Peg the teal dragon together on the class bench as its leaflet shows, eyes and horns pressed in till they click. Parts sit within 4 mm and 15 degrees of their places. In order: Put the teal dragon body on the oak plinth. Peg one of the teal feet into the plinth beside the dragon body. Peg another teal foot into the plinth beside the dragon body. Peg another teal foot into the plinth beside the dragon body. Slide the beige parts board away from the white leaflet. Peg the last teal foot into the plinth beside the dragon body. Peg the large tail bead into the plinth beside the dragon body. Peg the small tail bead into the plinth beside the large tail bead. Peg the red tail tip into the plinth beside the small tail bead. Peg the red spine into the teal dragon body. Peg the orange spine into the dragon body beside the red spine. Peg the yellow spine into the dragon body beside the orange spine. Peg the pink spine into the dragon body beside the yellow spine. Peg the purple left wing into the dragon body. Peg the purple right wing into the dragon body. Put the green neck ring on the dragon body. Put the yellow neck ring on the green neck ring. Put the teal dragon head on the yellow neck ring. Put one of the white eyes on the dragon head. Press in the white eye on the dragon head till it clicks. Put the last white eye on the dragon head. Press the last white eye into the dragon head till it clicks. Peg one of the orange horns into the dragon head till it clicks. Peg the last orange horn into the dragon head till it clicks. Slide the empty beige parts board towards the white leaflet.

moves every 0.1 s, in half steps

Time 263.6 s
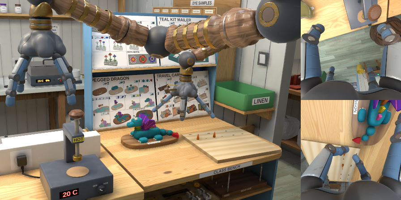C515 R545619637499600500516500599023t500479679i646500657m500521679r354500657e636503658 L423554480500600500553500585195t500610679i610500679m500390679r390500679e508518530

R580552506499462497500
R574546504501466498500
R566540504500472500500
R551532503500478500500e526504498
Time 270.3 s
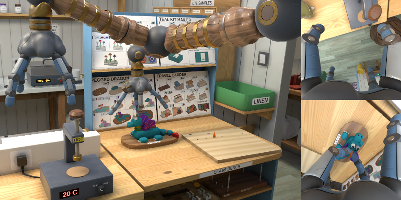C515 R488610628507600506476496597007t500486678i636500666m500513679r364500665e580503640 L423554480500600500553500585195t500610679i610500679m500390679r390500679e508518530

R503500499500494500500
R503504499498490499500
R503506499499490497500
R503504499499492497500
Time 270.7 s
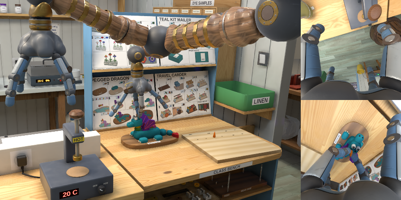C515 R488612628508600505469498595007t500486678i636500666m500513679r364500665e580504640 L423554480500600500553500585195t500610679i610500679m500390679r390500679e508518530

R503504499498494499500
R502504501
R502504501
R503504499
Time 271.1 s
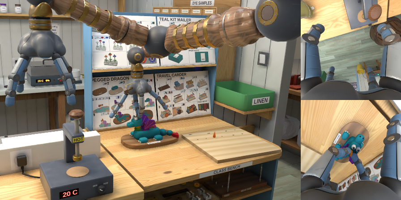C515 R488613628508600504468498595007t500486678i636500666m500513679r364500665e580505640 L423554480500600500553500585195t500610679i610500679m500390679r390500679e508518530

R503502499
hold
Rm501497499
R501498496
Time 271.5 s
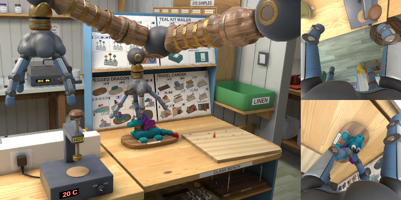C515 R488613628508600504468498595008t500487678i636500666m500514679r364500665e580505640 L423554480500600500553500585195t500610679i610500679m500390679r390500679e508518530

hold
hold
hold
R503498499
